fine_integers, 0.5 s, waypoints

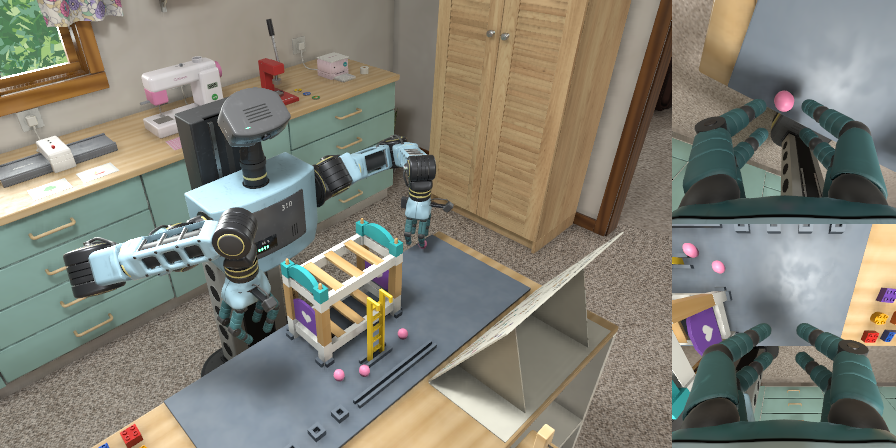R 411 -263 201, 0 0 -100, 0 -100 0, 25, tips 19 -21 131, 19 21 131, -19 21 131, -19 -21 131. L 299 351 44, 0 0 -100, 49 -87 0, 36, tips 19 26 131, 19 -26 131, -19 -26 131, -19 26 131. Base. Camera 1069 -591 923, -63 53 -57, 66 75 -4
41094,-26295,20117,31382,72,-38,2531,1875,-2069,13081,1857,2082,13058,-1857,2115,13115,-1857,-2122,13093,29904,35057,4389,-30354,-7991,-11,3587,1858,2589,13099,1857,-2618,13119,-1857,-2635,13117,-1857,2639,13136,0,0,0

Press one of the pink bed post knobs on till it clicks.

41095,-26302,20109,31383,72,-37,2561,1876,-2070,13078,1857,2056,13052,-1857,2121,13111,-1857,-2125,13088,29840,35065,3103,-30371,-7981,-52,1785,1858,1623,13097,1857,-1686,13115,-1857,-1703,13113,-1857,1516,13133,17,5,-2
